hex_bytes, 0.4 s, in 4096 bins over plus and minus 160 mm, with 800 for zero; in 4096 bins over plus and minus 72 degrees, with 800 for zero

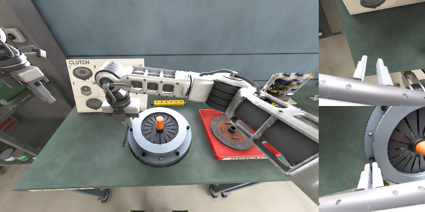R -121 347 243, 0 100 0, 100 0 -4, 5. L -418 260 299, 0 100 0, 94 -1 -35, 24. Base. Head 0 45. Camera 493, 0 71 71, 100 0 0

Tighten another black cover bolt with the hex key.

81883E8017FD80325BFFF800800800800800800C8E800800800800800
